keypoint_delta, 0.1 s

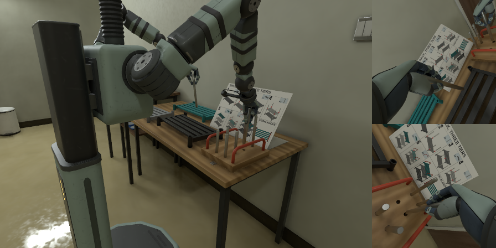R 270 279 848, 0 100 -1, 65 1 76, 4, tips 13 30 104, 19 45 105, 5 49 105, -9 36 47. L 43 152 1111, 15 99 -3, -97 15 -19, 5, tips 13 -29 104, 21 -48 105, 6 -46 105, -8 -35 47. Base. Camera 1147, 0 33 94, 100 -1 0

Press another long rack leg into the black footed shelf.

R500457500503499503497499497t500510497i499497499m500493497r500500500 L504498507502499500492500499t500492497i499504499m499504498r500500500 B500500500
